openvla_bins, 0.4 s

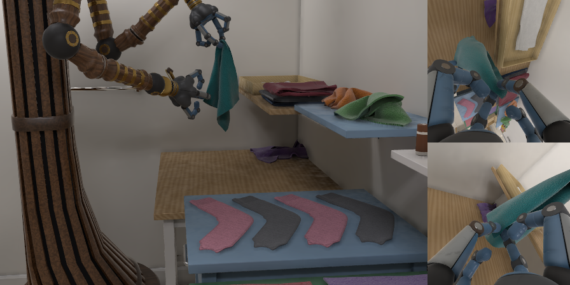R -40 -188 1987, 64 9 76, 75 12 -65, 2, tips 0 -7 176, 34 0 132, 0 15 181, -34 0 133. L 29 -407 1982, 55 84 4, 55 -39 74, 3, tips 0 8 177, 34 0 132, -4 -14 180, -34 0 132. Camera 1282, -1 -98 -20

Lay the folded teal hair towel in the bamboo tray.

126 126 125 120 127 127 0 128 128 128 128 128 128 128 128 128 128 128 128 128 127 133 121 116 126 0 128 128 128 128 128 128 128 128 128 128 128 128
